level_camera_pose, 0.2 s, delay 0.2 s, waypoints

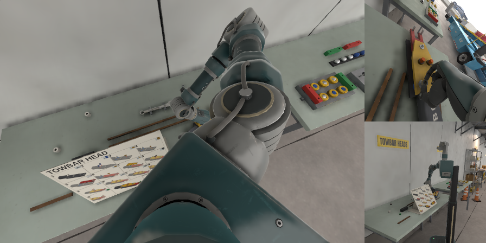R 100 674 265, 2 100 -2, 100 -2 7, 5, tips 18 32 107, 19 60 108, 7 45 62, -10 43 56, -22 42 51. Base. Head -49 69. Camera 736, 0 93 36, 100 0 0
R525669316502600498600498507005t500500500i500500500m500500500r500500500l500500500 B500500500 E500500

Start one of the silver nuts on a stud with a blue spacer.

R525670316502600498600498507000t500504498i501492496r500499500 B500501500
